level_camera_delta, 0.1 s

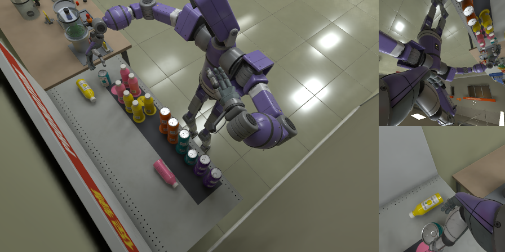R -458 1091 877, 32 70 -64, -90 44 4, 78, tips 15 0 125, 21 93 125, 4 93 125, -13 94 122. L 116 609 484, -51 -35 79, -31 -78 -54, 77, tips 15 -1 125, 21 -92 125, 4 -93 126, -12 -93 122. Base. Camera 1214, 6 90 42, 100 -7 0

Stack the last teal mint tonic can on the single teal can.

R502495497514512495501t500500500i500500500r500500500 L500500500t500500500i500500500m500500500r500500500 B500500500
